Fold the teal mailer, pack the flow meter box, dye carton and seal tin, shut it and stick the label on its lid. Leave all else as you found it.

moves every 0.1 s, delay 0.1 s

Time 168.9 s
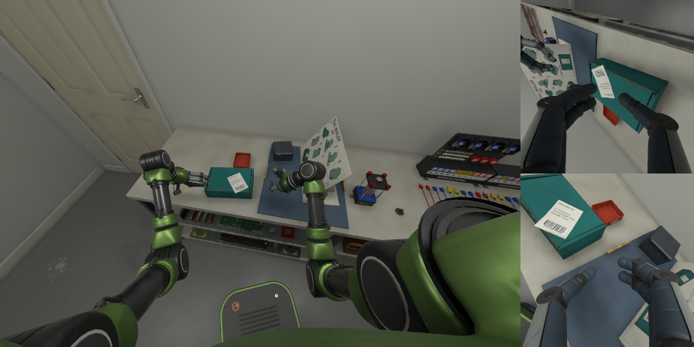C551 R516664375465567565559462571030t500476646i512523646m488523646e551655271 L435663367571567519430571508030t500525646i512477647m488477647e431644278 E488552

R454522482527485485500t500503499i500498499m500498499 L515498529499466483500
R444527478532481479500t500499500i500499500m500499500 L515498533497459479500
R440530478535479475500 L513498534496456476500
R438532482535478473500m500501501 L509499532494455475500
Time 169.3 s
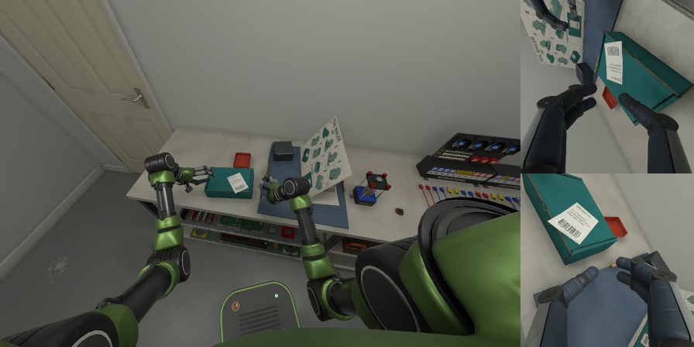C551 R502671370463552577540434564024t500479645i512521646m488520646e552656258 L440662378570555545446583484030t500525646i512477647m488477647e432645277 E488552

R439534487534477474500 L505501529492455474500
R446532492530478478500 L501504524489456473500
R456528495524481482500 L499507520488456472500
R471518497516487489500 L497511513486457472500
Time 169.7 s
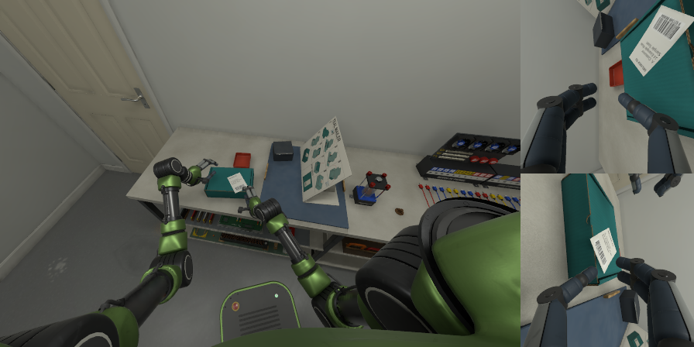C551 R483681365456533584505408539026t500478645i512521646m488521647e555656254 L442662389555542573484590460030t500525646i512477647m488477647e435646274 E488552

R485510498508493494500 L497514508484459471500
R495503499 L498517503482460471500
R499501499 L499520499481461471500
L501524493479462471500
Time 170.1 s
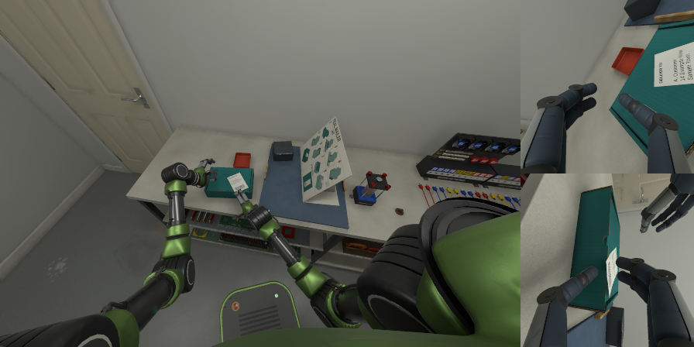C551 R473688364447524582487403520026t500478645i512521646m488521647e554656255 L440667394523543587546574451030t500525646i512477647m488477647e437648271 E488552

L504526489478464470500
L506526487479468472500
L507526487481472475500
L506525489486481483500
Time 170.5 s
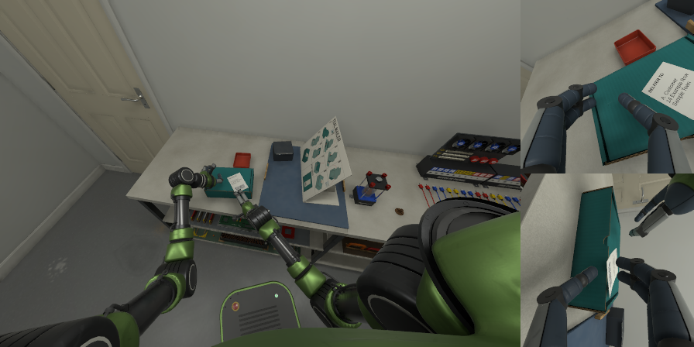C551 R472688364447524582487403520026t500478645i512521646m488521647e554656255 L441676391503561579586538467030t500525646i512477647m488477647e438649269 E488552

L504524492491489490500
R500499499501500500500 L502520496496495496500
L501515498499498498500
L500512498
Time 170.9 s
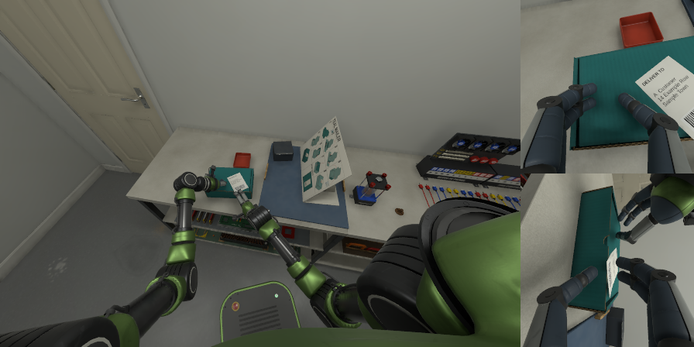C551 R472688364447524582487403520026t500478645i512521646m488521647e554656255 L442685389500571571596520480030t500524646i512477647m488477647e439650267 E488552

L499512498
L498512499
Lt500503502
Lt500504502
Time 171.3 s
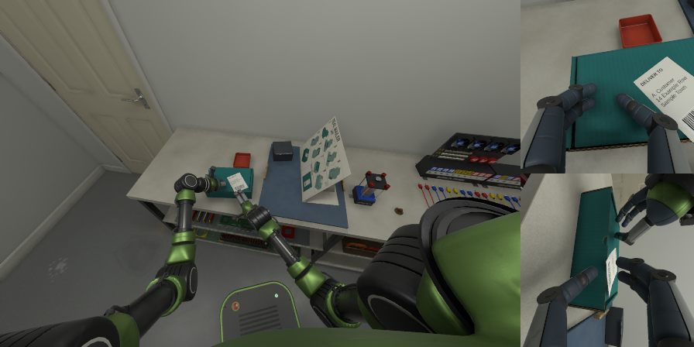C551 R472688365447523582487403520026t500478645i512521646m488521647e553656256 L442686390501570572596518481028t500521645i512477647m488476647e438650268 E488552

Lt500505502m500501500
L498512499
Lt500506502
hold
R499501501 Lt500507502
R499501502
hold
Lt500508503
hold
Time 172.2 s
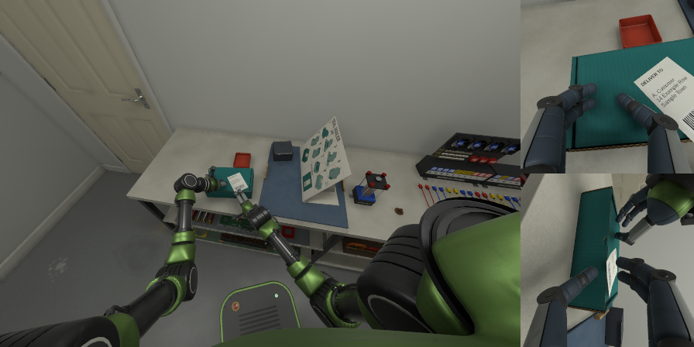C551 R472688365447523582487403520026t500478645i512521646m488521647e553656257 L442685390502569572596518480028t500522645i512477647m488477647e438650268 E488552

hold
R499500502 Lt500509503
R498500504
R497500505
R496500506 Lt500510503
R496500506
